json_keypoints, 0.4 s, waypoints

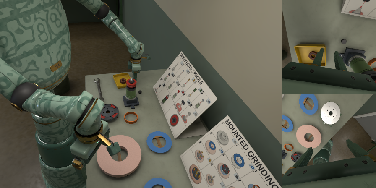R 468 -238 279, 0 0 -100, 0 -100 0, 110. L 307 425 82, -1 -1 -100, 52 -85 0, 34. Base. Camera 684 -469 811, -25 70 -67, 92 39 6
{"right": {"points": [468.5, -237.9, 398.6, 468.4, -173.0, 278.6, 468.5, -303.0, 278.7]}, "left": {"points": [308.3, 426.2, 202.1, 321.2, 402.2, 82.2, 292.9, 448.4, 82.1]}, "base": [0.0, 0.0, 0.000]}

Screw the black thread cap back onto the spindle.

{"right": {"points": [468.6, -238.6, 398.4, 468.6, -173.5, 278.4, 468.6, -303.5, 278.4]}, "left": {"points": [362.7, 393.4, 183.0, 385.4, 379.5, 62.8, 339.4, 408.1, 63.1]}}
